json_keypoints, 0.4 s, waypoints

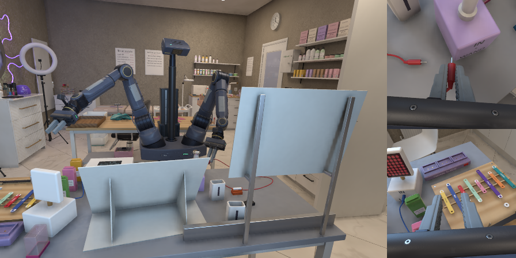R 407 -637 272, 76 -40 -52, -47 -88 0, 27. L 484 116 104, 44 -45 -78, -71 -70 1, 11. Base. Camera 1492 -287 545, -93 28 -25, 28 96 4
{"right": {"points": [316.3, -588.5, 334.1, 418.0, -616.4, 272.2, 395.9, -657.7, 272.4]}, "left": {"points": [431.3, 169.8, 197.2, 472.7, 105.2, 103.6, 494.7, 127.0, 103.4]}, "base": [0.0, 0.0, 0.000]}

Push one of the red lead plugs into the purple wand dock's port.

{"right": {"points": [317.5, -588.6, 335.3, 418.8, -616.3, 272.6, 396.7, -657.7, 272.8]}, "left": {"points": [395.7, 113.2, 198.6, 453.5, 70.1, 102.1, 463.1, 87.6, 102.1]}}
